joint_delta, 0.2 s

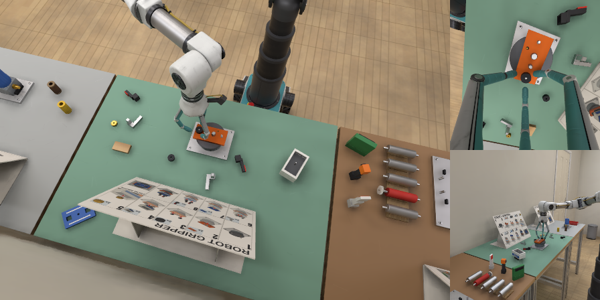R joints 66 44 -79 109 71 -89 73, 547 -179 75, 0 0 -100, 99 -16 0, 42, tips 0 -27 200, 23 14 200, -23 14 200. Torso joints 412. Base. Camera 924 12 875, -38 -9 -92, -29 96 2

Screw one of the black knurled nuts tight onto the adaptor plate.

R509502488499505509366496t500502500i499498500m502499500 B500500500
